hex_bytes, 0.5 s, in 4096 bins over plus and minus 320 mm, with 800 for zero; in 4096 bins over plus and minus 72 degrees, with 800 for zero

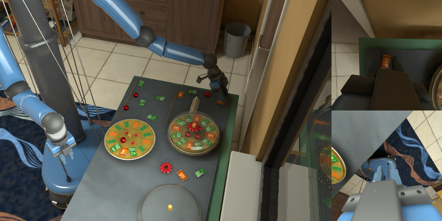R -393 1090 723, 0 100 0, -75 0 -66, 23. L 301 1157 1133, 42 89 -20, -42 -1 -91, 34. Base. Camera 1211, 0 74 67, 100 0 0

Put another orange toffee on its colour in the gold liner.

800800800800800800C138038018048008067FFA41800800800
